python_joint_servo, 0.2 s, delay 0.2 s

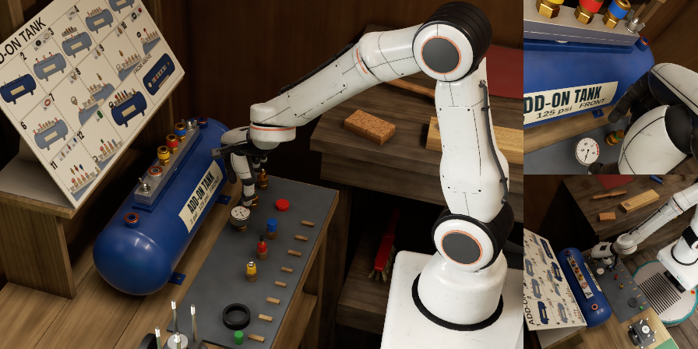R joints 17 9 127 -66 29 80, 548 -217 135, 0 1 -100, 58 -81 -1, 42, tips 21 23 176, 21 110 178, 9 62 105, -14 57 93, -31 55 84. Torso joints 490. Base. Camera 187 1088 1263, 18 -76 -63, -97 -24 1
arm.servo_j([0.302, 0.156, 2.209, -1.144, 0.503, 1.392])
arm.gripper.move(0.042)
arm.move_thumb(0.021, 0.023, 0.176)
arm.move_index(0.021, 0.110, 0.178)
arm.move_middle(0.009, 0.062, 0.105)
arm.move_ring(-0.014, 0.057, 0.093)
arm.move_little(-0.031, 0.055, 0.084)
torso.move(0.490)
base.move(0.000, 0.000, 0.000)

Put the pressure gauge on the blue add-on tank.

arm.servo_j([0.281, 0.255, 2.215, -1.347, 0.530, 1.680])
arm.move_index(0.021, 0.109, 0.178)
arm.move_little(-0.030, 0.055, 0.085)
